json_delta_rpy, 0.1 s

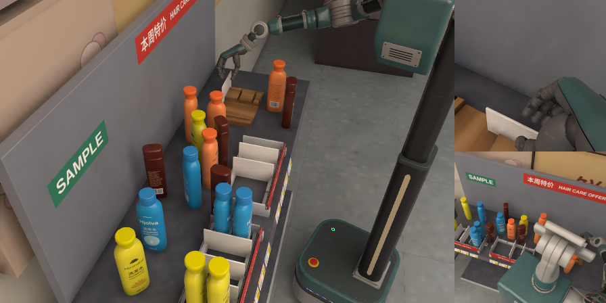R 670 -8 93, -13 40 -91, 92 38 4, 26, tips 15 26 125, 21 67 126, 4 67 126, -12 68 122, -28 70 109. Base. Camera -136 1233 975, 41 -63 -65, -83 -55 1

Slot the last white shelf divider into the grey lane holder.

{"arm": {"position": {"x": -0.2, "y": 0.0, "z": -5.3}, "rotation": {"roll": 0.1, "pitch": -0.2, "yaw": 0.0}, "grip": 0.18, "thumb": {"thumb_x": -0.1, "thumb_y": 3.5, "thumb_z": 0.0}, "index": {"index_x": 0.0, "index_y": -3.5, "index_z": 0.0}, "middle": {"middle_x": 0.0, "middle_y": -3.0, "middle_z": 0.0}, "ring": {"ring_x": 0.0, "ring_y": -2.5, "ring_z": 0.0}, "little": {"little_x": 0.0, "little_y": -2.6, "little_z": 0.0}}}
